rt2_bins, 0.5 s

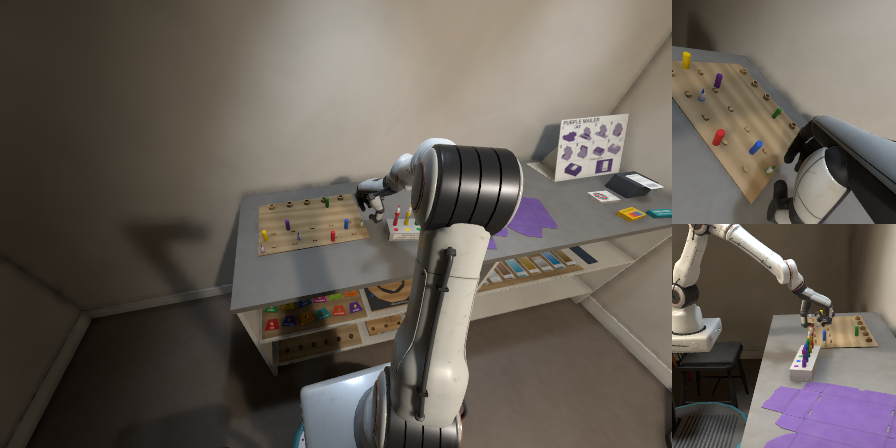R 676 -152 895, 1 -2 -100, 96 27 0, 18, tips 24 39 155, 24 95 157, 9 62 105, -14 57 94, -31 56 85. Base. Camera 21 136 1519, 70 -17 -69, -24 -97 0

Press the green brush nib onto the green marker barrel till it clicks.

0 154 133 107 128 129 140 222 128 128 128 128 128 128 128 128 128 128 128 128 128 128 128 128 128 128
